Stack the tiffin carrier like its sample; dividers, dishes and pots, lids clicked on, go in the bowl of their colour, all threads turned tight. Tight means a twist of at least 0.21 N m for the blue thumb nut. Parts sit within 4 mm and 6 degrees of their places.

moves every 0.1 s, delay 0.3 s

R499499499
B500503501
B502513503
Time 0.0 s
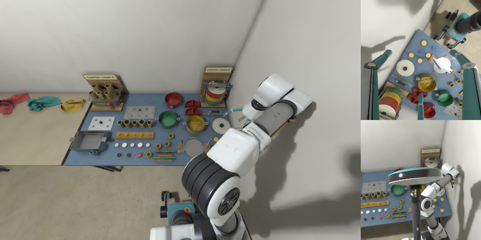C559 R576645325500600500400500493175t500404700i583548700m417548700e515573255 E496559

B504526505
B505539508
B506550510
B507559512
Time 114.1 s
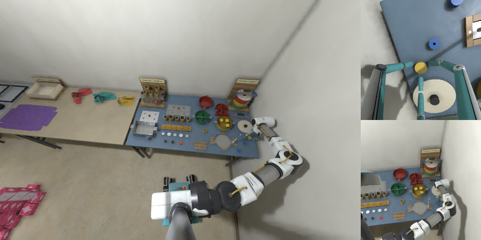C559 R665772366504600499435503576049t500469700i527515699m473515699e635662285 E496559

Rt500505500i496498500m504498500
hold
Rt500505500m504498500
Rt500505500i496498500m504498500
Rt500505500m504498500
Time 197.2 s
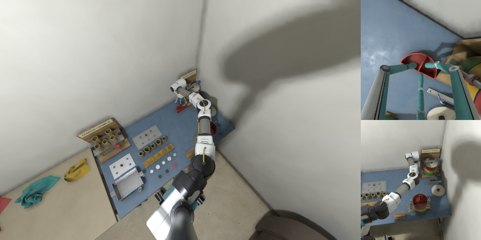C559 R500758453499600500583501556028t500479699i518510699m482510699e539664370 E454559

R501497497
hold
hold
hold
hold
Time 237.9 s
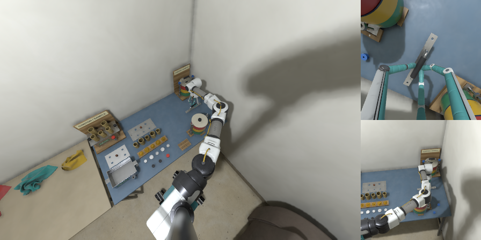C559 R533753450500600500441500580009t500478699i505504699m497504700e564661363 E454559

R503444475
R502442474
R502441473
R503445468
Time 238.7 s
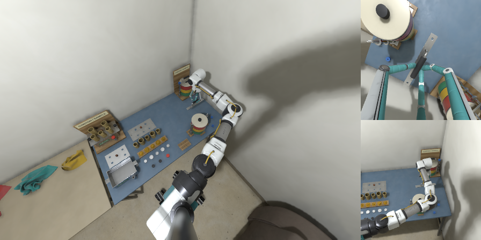C559 R534719434500600500441500580009t500478699i505504699m497504700e581655354 E454559

R507495437e536503467
R506498439e533505467
R505499444e528506469
R504498456
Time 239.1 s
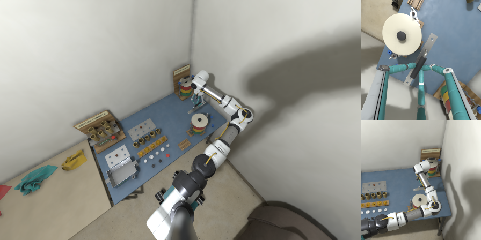C559 R536713415500600501441500580009t500478699i505504699m497504700e594654344 E454559

R503499468
R502498482
R501498491
hold
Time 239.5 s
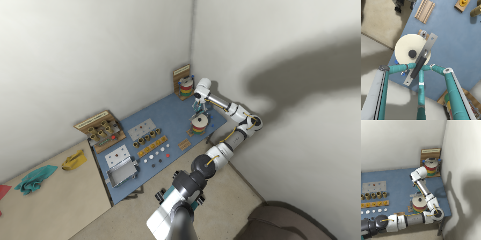C559 R538714400500600501441500580009t500478699i505504699m497504700e602656335 E454559

hold
hold
hold
hold
R499499499
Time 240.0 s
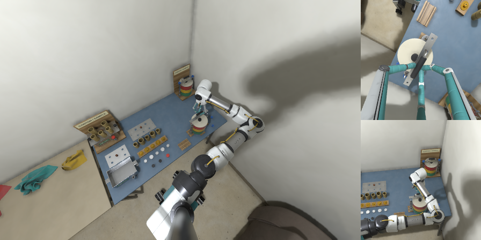C559 R538714398500600500441500581009t500478699i505504699m497504700e603656334 E454559

hold
hold
hold
hold
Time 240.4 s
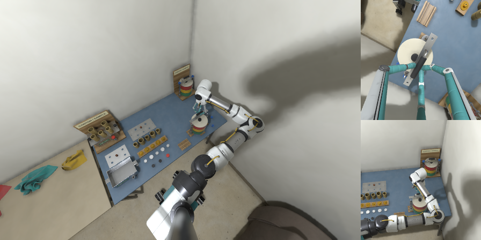C559 R538714398500600500441500580009t500478699i505504699m497504700e603656334 E454559

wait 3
R504498494500501501500
R508500490
R511502488
R509504489500501501500
R505504493
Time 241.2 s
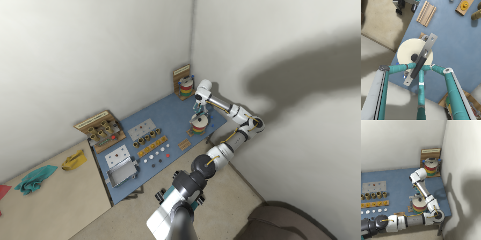C559 R539714397500600500441500581009t500478699i505504699m497504700e604656332 E454559

R502505496
R501504498
R500504498
R499502499
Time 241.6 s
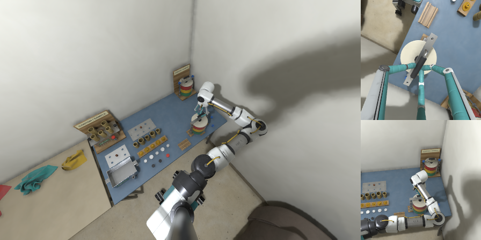C559 R541716395499600500442499581009t500478699i505504699m497504700e606657329 E454559

hold
hold
hold
R500498498
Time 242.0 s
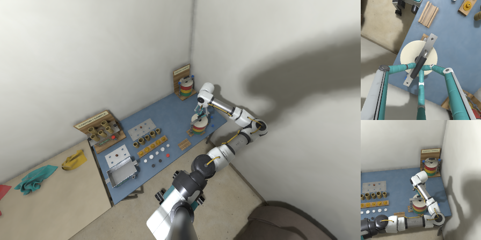C559 R542718395499600500442500581009t500478699i505504699m497504700e606656329 E454559

hold
R500501498
R500504498
R499506499
R500506499
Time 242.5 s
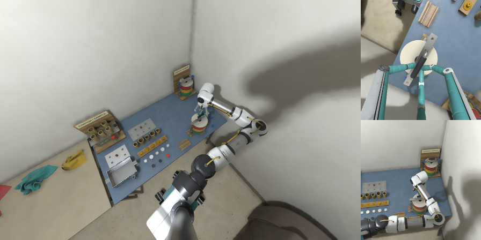C559 R542718395499600500442499581009t500479699i505504699m497504700e606656329 E454559

hold
hold
hold
hold
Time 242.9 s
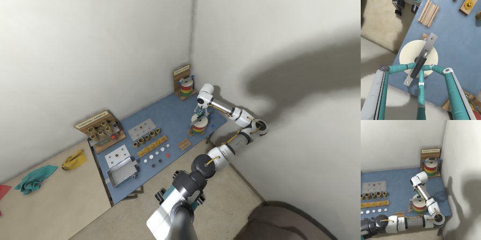C559 R541720395499600499442500581009t500479699i505504699m497504700e606656329 E454559

hold
R500499499t500508498i490494496m511493495
Rt500501500i500500501m500500501
Rt500499500i501500500m499500500
Rt500499500i501500500m499500500
Rt500498500i501500499m498500499
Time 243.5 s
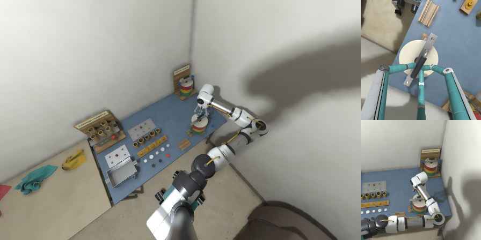C559 R542721395499600500442499581010t500478699i505504700m497504700e606656329 E454559

Rt500498499i502501499m498501499
Rt500491500i510506499m488506499
Rt500491500i514508500m484508500
Rt500495500
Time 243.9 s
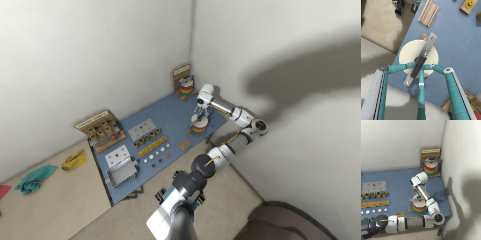C559 R542721395499600500442500581015t500475699i507505700m495505700e606656329 E454559

Rt500501500
R499498499t500503501
R498497500t500504501i501500500
R497497502t500504500
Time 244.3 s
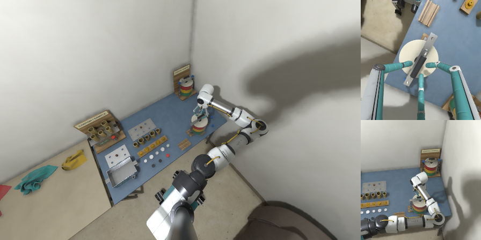C559 R542721395499600500442500581042t500467699i521513699m479513700e606656329 E454559

R496497503t500504500
R496498503t500503500
Rt500502500
R499499499
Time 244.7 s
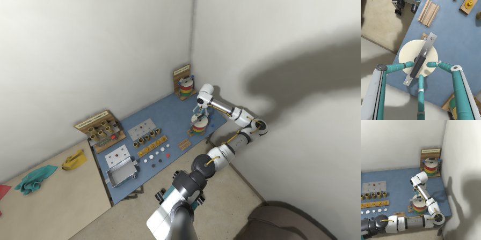C559 R541720396499600500442500581040t500472700i522513700m478513700e606656330 E454559

R502499496t500502500
R504499493
R505498491e505504493
R505498491
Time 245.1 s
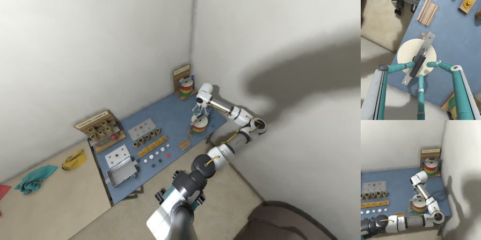C559 R540720396499600500442500581039t500473700i522513700m478513700e605656330 E454559

R505498492
R504499493
hold
R500499498
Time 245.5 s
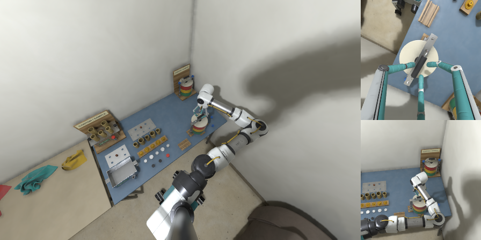C559 R542720394499600500442499581038t500475700i522513700m478513700e607657328 E454559

R498499501m500499500
R496499503
R496498504
R496493503
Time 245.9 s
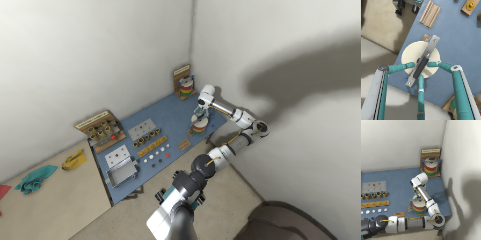C559 R543720393499600500442499581038t500475700i522513700m478513700e607657327 E454559

R498485501
R499478500t500499500
R500476499
R499480498
